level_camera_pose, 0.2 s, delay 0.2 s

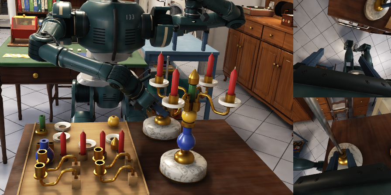R 84 459 1064, 71 64 29, 37 1 -93, 24. L 188 290 1327, 0 100 0, -98 0 -20, 110. Base. Camera 543, 2 36 93, 100 -7 0
R521615516571564529537501407024 L547573582500600500402500480110 B500500500

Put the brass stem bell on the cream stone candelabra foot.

R521616516571564528536500407037
